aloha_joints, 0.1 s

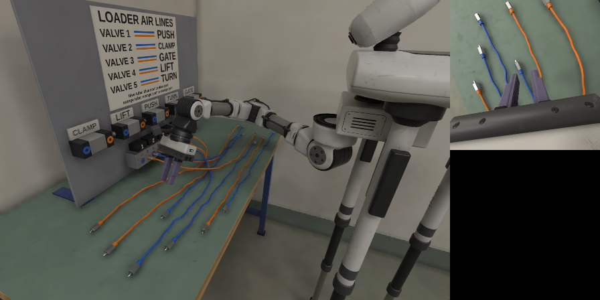R joints 35 94 -74 113 100 -73 2, 674 268 107, 10 49 -87, 97 -22 -1, 22. Torso joints 558. Base. Camera 276 750 503, 36 -82 -44, -91 -41 2
[0.612, 1.649, -1.297, 1.967, 1.740, -1.272, 0.044, 0.20, 0.558, 0.000, 0.000, 0.000]

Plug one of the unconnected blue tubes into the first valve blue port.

[0.549, 1.609, -1.323, 1.937, 1.757, -1.274, -0.101, 0.20, 0.558, 0.000, 0.000, 0.000]
